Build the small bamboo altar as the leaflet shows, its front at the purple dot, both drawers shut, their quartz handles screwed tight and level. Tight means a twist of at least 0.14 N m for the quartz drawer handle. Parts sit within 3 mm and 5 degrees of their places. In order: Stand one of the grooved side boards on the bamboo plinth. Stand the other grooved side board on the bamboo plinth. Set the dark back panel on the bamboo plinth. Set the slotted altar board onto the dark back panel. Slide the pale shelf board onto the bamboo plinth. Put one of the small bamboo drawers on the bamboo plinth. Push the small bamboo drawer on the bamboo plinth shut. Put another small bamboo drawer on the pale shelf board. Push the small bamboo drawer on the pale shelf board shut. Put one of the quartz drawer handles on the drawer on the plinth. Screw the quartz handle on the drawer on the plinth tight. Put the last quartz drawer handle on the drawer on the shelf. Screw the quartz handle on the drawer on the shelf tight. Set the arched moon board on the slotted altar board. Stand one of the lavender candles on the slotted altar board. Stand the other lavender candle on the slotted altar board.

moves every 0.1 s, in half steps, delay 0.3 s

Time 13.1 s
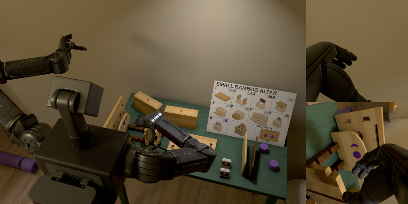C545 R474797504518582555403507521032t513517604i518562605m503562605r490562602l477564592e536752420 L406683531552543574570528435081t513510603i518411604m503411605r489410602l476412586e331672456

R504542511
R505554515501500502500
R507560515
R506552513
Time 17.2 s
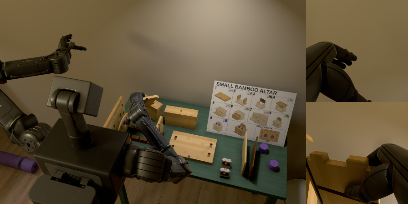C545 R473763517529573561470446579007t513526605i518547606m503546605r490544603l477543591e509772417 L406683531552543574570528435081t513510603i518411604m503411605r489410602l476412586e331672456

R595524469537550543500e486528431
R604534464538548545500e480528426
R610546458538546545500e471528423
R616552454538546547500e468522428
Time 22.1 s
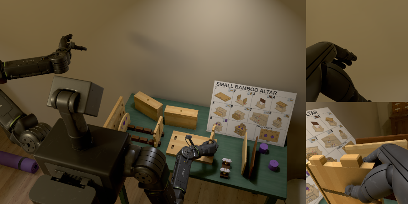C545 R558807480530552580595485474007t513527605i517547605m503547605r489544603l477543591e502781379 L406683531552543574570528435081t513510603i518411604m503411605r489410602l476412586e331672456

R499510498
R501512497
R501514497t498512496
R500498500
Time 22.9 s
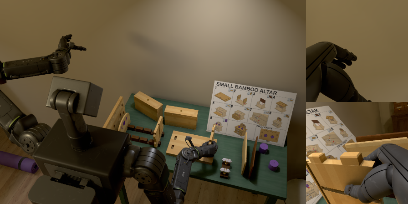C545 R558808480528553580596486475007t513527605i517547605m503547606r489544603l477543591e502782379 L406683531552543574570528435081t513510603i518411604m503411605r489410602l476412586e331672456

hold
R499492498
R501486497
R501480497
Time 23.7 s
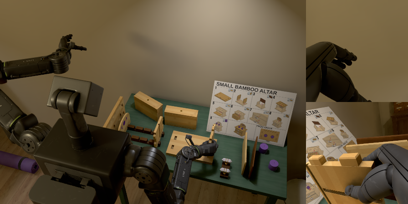C545 R558806480528553580596486475007t513527605i517547605m503547606r489544603l477543591e503781379 L406683531552543574570528435081t513510603i518411604m503411605r489410602l476412586e331672456

hold
hold
hold
R501502497504498499500
R501506497506498500500
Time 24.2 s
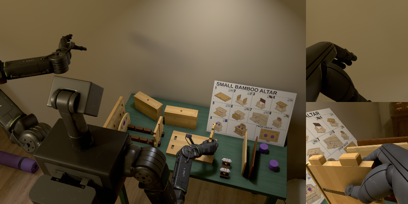C545 R558805480528553580596486475007t513527605i517547605m503547606r489544603l477543591e503781379 L406683531552543574570528435081t513510603i518411604m503411605r489410602l476412586e331672456

R501508497509498501500
R499510498
R499510498
R499512498502500499500
R501512497t497512496l499500500
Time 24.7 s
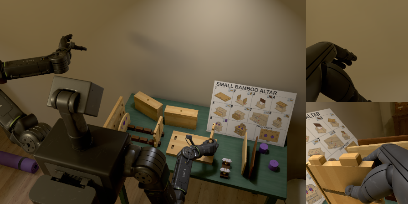C545 R558806481527550582596487476007t513527605i517547605m503547606r489544603l477543591e502781378 L406683531552543574570528435081t513510603i518411604m503411605r489410602l476412586e331672456

R501512497
R499512498
R499512498
R499512496
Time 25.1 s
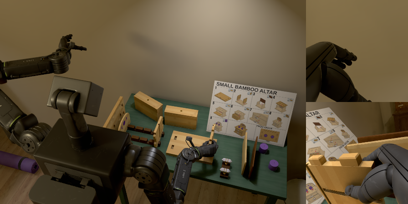C545 R558809481527549583596487476008t512527604i517547605m503547606r489544603l476543592e501782379 L406683531552543574570528435081t513510603i518411604m503411605r489410602l476412586e331672456

R501512496
R501510497
hold
hold
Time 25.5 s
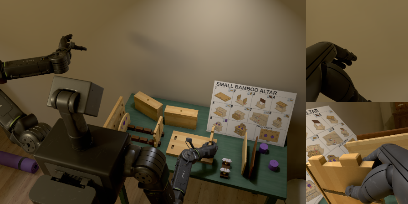C545 R558811481527549583596487476008t512527604i517547605m503547606r489544603l476543592e501782379 L406683531552543574570528435081t513510603i518411604m503411605r489410602l476412586e331672456

hold
hold
R501498497
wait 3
R499502498t499508498i500494498l501500500
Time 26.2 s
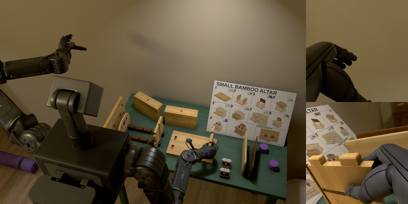C545 R558812481527549583596487476008t512527604i517547605m503547606r489544603l476543592e501782380 L406683531552543574570528435081t513510603i518411604m503411605r489410602l476412586e331672456

R499502498499498498500t500502500i500499500m500499500r500499500l501500500
Rt500499500i500501500m500501500r500501500l500501500
R499502498499498496500t499499500i500501500m500502500r500502500l499502500
R499500498t499498500i500502500m500503500r500503500l499503500
R498498494t499498500i500502500m500503500r500503500l499503500
R497494484501502502500t500494500i500508500m500509500r500508499l500507500
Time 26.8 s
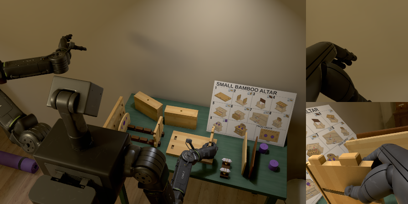C545 R558812480527549583596486477011t513525605i518549606m503548606r489545603l476544592e501782380 L406683531552543574570528435081t513510603i518411604m503411605r489410602l476412586e331672456

R493490473501502504500i500509500m500509500r500512499l500513500
R485482448501502504500t500497500
R477474430l500508500
R478476431l501504500e488490430
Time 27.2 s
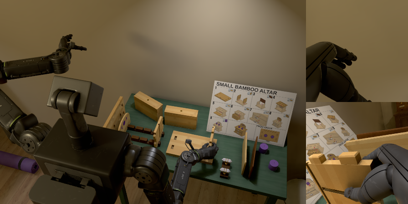C545 R558812479528549583596486476020t512521605i518554606m503554606r489551602l476549592e500782377 L406683531552543574570528435081t513510603i518411604m503411605r489410602l476412586e331672456

R483480447
R493490471
R498496486
hold
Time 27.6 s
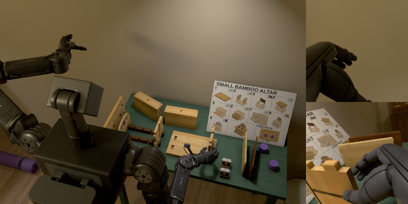C545 R554808468527549583596487476027t512519605i518559606m503558606r489559602l476560592e498780366 L406683531552543574570528435081t513510603i518411604m503411605r489410602l476412586e331672456

hold
R499498498
hold
hold
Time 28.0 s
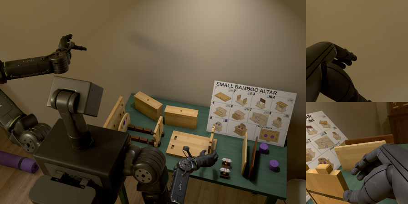C545 R553807466527549583596487476027t512519605i518559606m503558606r489559602l477560592e498780364 L406683532552543574570528435081t513510603i518411604m503411605r489410602l476412586e331671456

R492498496499494496500
R480494492498486492500m500501500l500501500
R465488488495474485500
R451480486493462477500r500501500l500501500
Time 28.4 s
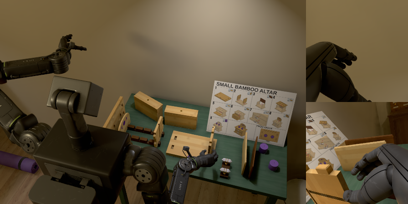C545 R553807466527549583596487477027t512519605i518559606m503558606r489559602l477560592e498780364 L406683531552543574570528435081t513510603i518411604m503411605r489410602l476412586e331672456

R444476495491452471500e541472445
R441472506488444470500
R444472520486438469500
R447470532486436469500
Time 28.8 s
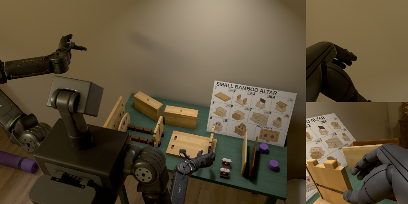C545 R546805464518550585597476493027t512519605i518559606m503559606r489559602l477561592e501777356 L406683531552543574570528435081t513510603i518411604m503411605r489410602l476412586e331672456

R452472541486434469500
R455472548488432470500e617450525
R457472556488432470500
R460474557488432470500
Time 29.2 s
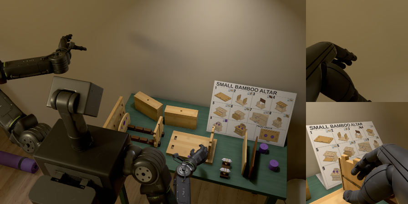C545 R535799470494557582584458535027t512519605i518559606m503559606r489560602l477561592e515770352 L406683531552543574570528435081t513510603i518411604m503411605r489410602l476412586e331672456

R460478559488432470500
R462480558488432468500
R463482560488434468500
R465482560488434468500
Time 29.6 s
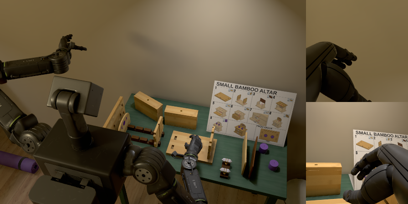C545 R526796480474565571553449567027t512519605i518559606m503559606r489560602l477561592e535761362 L407683531552543574570528435081t513510603i518411604m503411605r489410602l476412586e331671456

R467486559490434468500
R466486557490434468500
R465488553490434468500
R464490552490434468500e515442617
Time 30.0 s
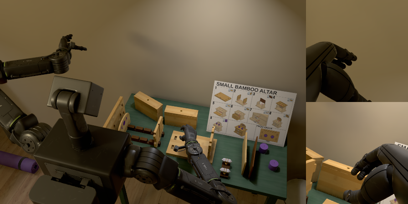C545 R518794490462576553512447584027t512519605i518559606m503559606r489560602l477561592e550749380 L407683531552543574570528435081t513510603i518411604m503411605r489410602l476412586e331671456

R462492550491434465500
R459496549491434465500
R457498548492436463500
R453500544492436463500
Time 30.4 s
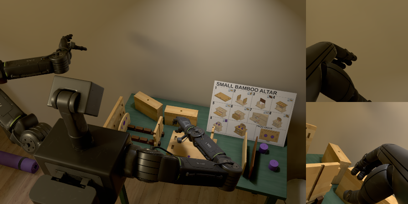C545 R511793499461586532467454583027t512519605i518559606m503559606r489560602l477561592e553739400 L407683531552543574570528435081t513510603i518411604m503411605r489410602l476412586e331672456

R450500541492438463500
R448502536492438463500
R449504531493440465500
R450506527493444466500
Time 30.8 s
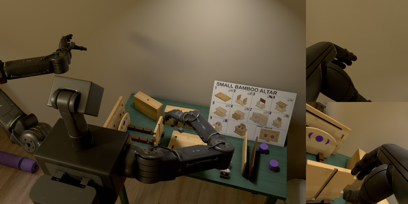C545 R504794506470594516433467567027t512519605i518559606m503559606r489560602l477561592e547735420 L407683531552543574571528435081t513510603i518411604m503411605r489410602l476412586e331672456

R455506523494450468500
R459506517495458472500
R470504512497468478500
R479502507499478485500
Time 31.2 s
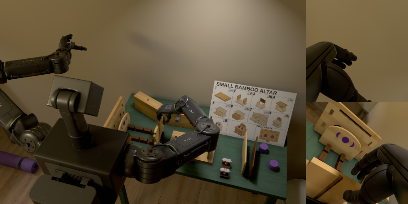C545 R495796512489599503407489535027t512519605i518559606m503559606r489560602l477561592e535732436 L406683531552543574571528435081t513510603i518411604m503411605r489410602l476412586e331672456

R490500501499488492500
hold
hold
hold
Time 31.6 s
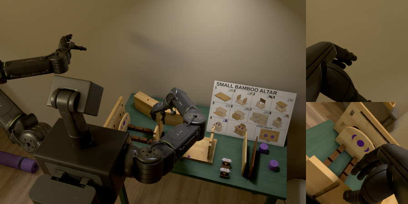C545 R491796514499600500402499519027t512519605i518559606m503559606r489560602l477561592e528730443 L406683531552543574570528435081t513510603i518411604m503411605r489410602l476412586e330672456

hold
R499508496
R499518496
R499532496
R499544498
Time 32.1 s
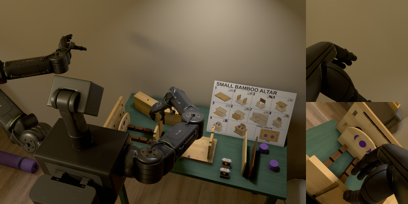C545 R491796514500600500402500519027t512519605i518559606m503559606r489560602l477561592e527730443 L406683531552543574570528435081t513510603i518411604m503411605r489410602l476412586e330672456

R501556496
R501558496
R501550496
R499536498t500505500i500495500m500496500r500498500l500497500
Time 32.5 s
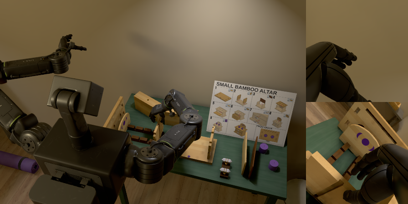C545 R491803514500600500402500519027t512519605i518559606m503559606r489560602l477561592e524734444 L406683531552543574570528435081t513510603i518411604m503411605r489410602l476412586e330672456

R499520498t500507500i500493500m500494500r500495500l500495500
R501508497i500493500m500494500l500495500
R501504496t500506499i500493499m500494499r500495500l500495500
Rt500506499i500493499m500494499r500495500l500495500
